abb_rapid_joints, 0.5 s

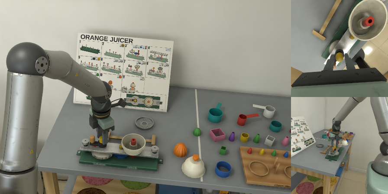R joints 1 22 -22 118 12 42 19, 450 -148 99, 0 0 -100, -77 -64 0, 32. Torso joints 532. Base. Camera -473 -351 990, 81 4 -59, 9 -99 5
MoveAbsJ [1.3,21.5,-21.9,118.0,11.9,42.3,19.5], vmax, fine, tool0;
g_MoveTo 32.5;
Set_torso [532.0];
Set_base [0.0,0.0,0.0];

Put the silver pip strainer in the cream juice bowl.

MoveAbsJ [0.7,19.8,-22.4,117.1,10.7,44.8,20.5], vmax, fine, tool0;
